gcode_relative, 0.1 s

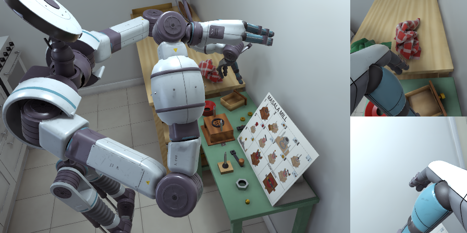R 670 -57 702, 57 64 -51, 79 -59 15, 119, tips 21 -14 152, 30 130 154, 6 130 155. L 703 517 187, 24 -2 -97, 56 -82 16, 119, tips 21 14 152, 33 -129 154, 9 -130 154. Base. Camera 516 -918 1111, -8 77 -63, 99 2 -11

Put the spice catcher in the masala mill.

T2 G91 G1 X2.9 Y-0.9 Z1.1 A1.4 B0.8 C-0.4 S119.0
